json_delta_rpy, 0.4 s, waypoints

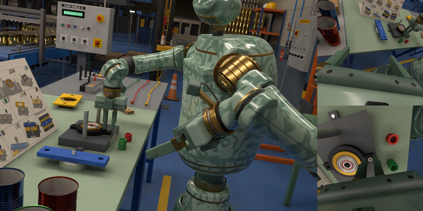R 411 -60 60, 0 0 -100, -96 26 0, 19. L 309 462 215, 59 -55 -59, -60 -79 14, 110. Base. Camera 466 1118 470, -19 -95 -25, -98 16 13

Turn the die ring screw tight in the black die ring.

{"right": {"position": {"x": -0.8, "y": -4.9, "z": 20.0}, "rotation": {"roll": -0.2, "pitch": 0.0, "yaw": 0.7}, "grip": 0.23}, "left": {"position": {"x": -0.3, "y": -0.8, "z": 0.2}}, "base": {"forward": 0.1, "left": -0.1, "turn_left": 0.1}}
